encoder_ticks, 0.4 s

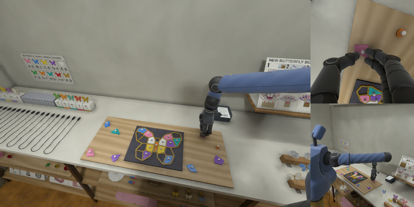R joints 99 67 -122 106 -66 -4 -37, 646 -524 49, 1 0 -100, -96 27 -1, 13, tips 0 -18 176, 15 17 178, -15 17 178. Torso joints 781. Head -17 38. Camera 138 -34 788, 75 -23 -62, -29 -96 0
3174,2810,661,3259,1297,2006,1631,13,0,-18,176,15,17,178,-15,17,178,781,1854,2484

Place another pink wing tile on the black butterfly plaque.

3161,2808,661,3255,1309,2000,1629,12,0,-18,176,15,18,178,-15,17,178,781,1855,2484
